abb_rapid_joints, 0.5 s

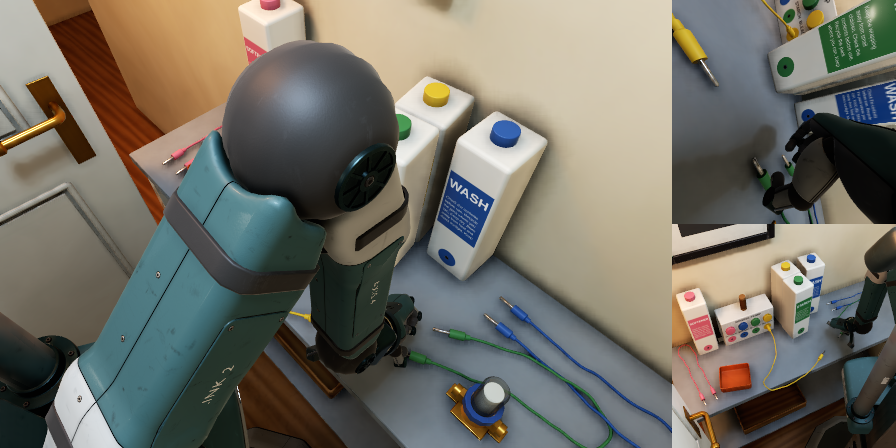R joints -24 37 144 -45 -40, 427 156 38, 36 -26 -90, 57 82 -1, 22, tips 16 21 106, 16 73 108, 7 43 74. Torso joints 705. Base. Camera 234 -94 760, 16 58 -80, 96 -27 -1
MoveAbsJ [-24.5,36.8,144.5,-45.1,-40.1], vmax, fine, tool0;
g_MoveTo 22.3;
Set_thumb [16.4,20.8,106.5];
Set_index [16.5,72.8,107.9];
Set_middle [6.6,43.4,74.2];
Set_torso [705.4];
Set_base [0.0,0.0,0.0];

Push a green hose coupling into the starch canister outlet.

MoveAbsJ [-20.1,35.4,129.0,-11.8,-12.9], vmax, fine, tool0;
g_MoveTo 22.4;
Set_thumb [16.3,20.6,106.4];
Set_index [16.0,72.9,107.8];
Set_middle [6.6,43.5,73.5];
Set_base [0.2,0.0,0.0];
